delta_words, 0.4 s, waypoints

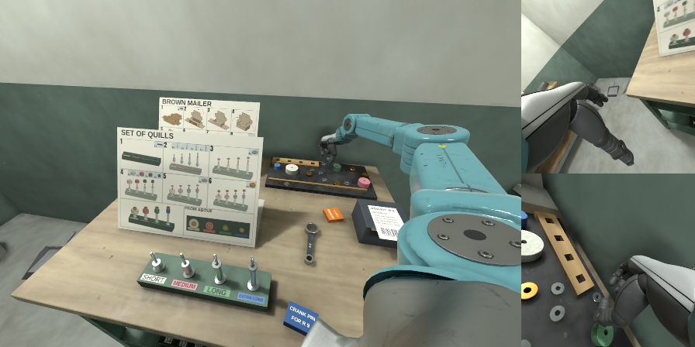R 276 442 707, 0 100 0, -23 0 97, 16, tips 17 25 106, 17 68 108, 6 43 74. L -465 307 37, 0 100 0, 72 0 -70, 96, tips 15 12 123, 21 -106 124, 4 -106 125. Base. Head -46 36. Camera 1307, 0 59 81, 100 0 0

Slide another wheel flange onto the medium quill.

R down 19 away 1 cw 1 open 1t500501500i500499500m500500500 L right 0 B500500500 E501500
